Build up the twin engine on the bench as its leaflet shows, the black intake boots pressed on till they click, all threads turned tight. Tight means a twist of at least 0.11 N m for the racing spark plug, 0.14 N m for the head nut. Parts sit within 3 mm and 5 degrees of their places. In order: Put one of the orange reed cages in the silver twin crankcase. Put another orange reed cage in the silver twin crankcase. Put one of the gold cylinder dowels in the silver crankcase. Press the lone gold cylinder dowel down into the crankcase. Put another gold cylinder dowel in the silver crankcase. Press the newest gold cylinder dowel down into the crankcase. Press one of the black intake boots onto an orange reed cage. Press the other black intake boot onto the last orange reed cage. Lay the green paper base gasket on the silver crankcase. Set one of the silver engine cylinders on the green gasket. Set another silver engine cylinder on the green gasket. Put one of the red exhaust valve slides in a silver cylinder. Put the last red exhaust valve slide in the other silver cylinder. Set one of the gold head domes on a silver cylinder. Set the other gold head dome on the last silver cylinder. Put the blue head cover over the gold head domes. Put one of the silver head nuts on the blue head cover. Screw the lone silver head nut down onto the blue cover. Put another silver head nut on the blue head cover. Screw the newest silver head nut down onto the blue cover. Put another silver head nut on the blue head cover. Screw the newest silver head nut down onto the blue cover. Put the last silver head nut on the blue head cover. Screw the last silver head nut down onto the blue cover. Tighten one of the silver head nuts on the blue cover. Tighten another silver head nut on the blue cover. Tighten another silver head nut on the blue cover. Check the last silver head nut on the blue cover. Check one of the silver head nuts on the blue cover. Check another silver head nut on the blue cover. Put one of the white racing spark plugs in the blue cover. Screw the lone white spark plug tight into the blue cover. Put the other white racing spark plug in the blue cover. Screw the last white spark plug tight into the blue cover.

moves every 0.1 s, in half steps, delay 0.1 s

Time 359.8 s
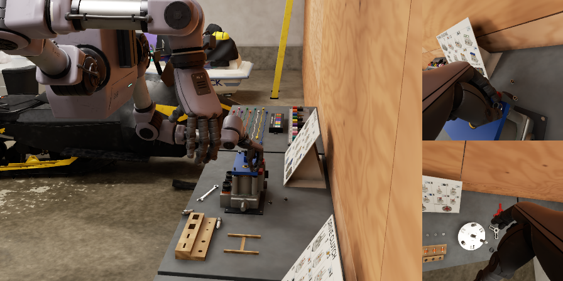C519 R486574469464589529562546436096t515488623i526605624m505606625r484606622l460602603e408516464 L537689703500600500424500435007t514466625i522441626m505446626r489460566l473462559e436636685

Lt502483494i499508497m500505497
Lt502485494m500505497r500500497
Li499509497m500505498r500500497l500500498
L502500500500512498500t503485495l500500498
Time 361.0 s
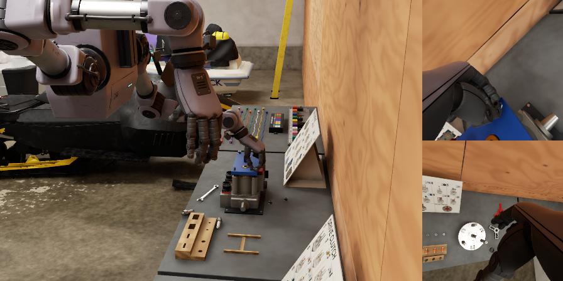C519 R487574470464589529562546436096t515488623i526605624m505606625r484606622l460602603e408516464 L537689704500600501409499542004t516462624i522438626m505449624r488458556l473461552e436621707

L498502494498598500500t501486495i499512496m500503499l500499499
L495502492498604502500
L489504493498606502500
L485504493498606504500t502489496
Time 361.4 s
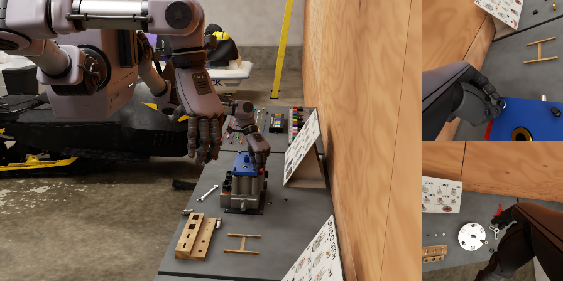C519 R487574470464589529562546436096t515488623i526605624m505606625r484606622l460602603e408516464 L539689704501600501458500591002t514460623i522435627m505451623r488457556l472460551e454618706

L492502497500602504500t503492497i499512496m500499500r500500501l500500501
L496502494502596504500t503500500i500506498m500492502r500501505l500501504
L494502494502574504500t502507501i500501499m500487503r500503507l501502506
L492502497502546506500t501508501i500501499m500486503r500501506l500501505
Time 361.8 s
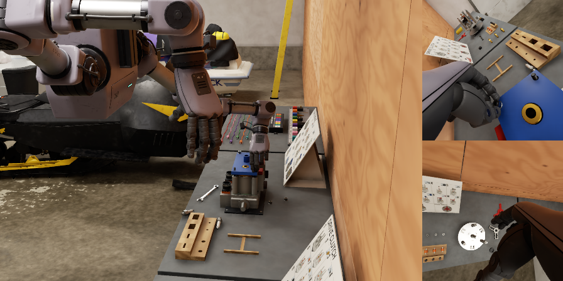C519 R487574469464589529562546436096t515488623i526605624m505606625r484606622l460602603e408516464 L538689703502600499527500596005t514463624i522437626m505449623r488458559l473461553e479614692

L492502499502522504500t501506500m500491501r500501505l500501505
Lt501505500m500497500r500500504
Lt501504500
hold
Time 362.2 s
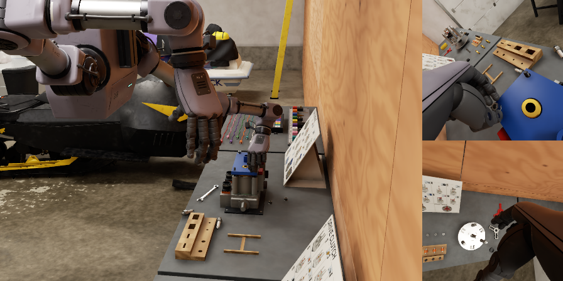C519 R486574469464589529562546436096t515488623i526605624m505606625r484606622l460602603e408516464 L537689703501600499541501591016t515468624i522437626m505437625r489460565l473462559e488609686

Lt501503501i500502499
L500488502502498502500t500506501i500498499m500497500
L500466502500494502500
L498454502500490500500t500502500i500497500
L498456502500484500500t500499500
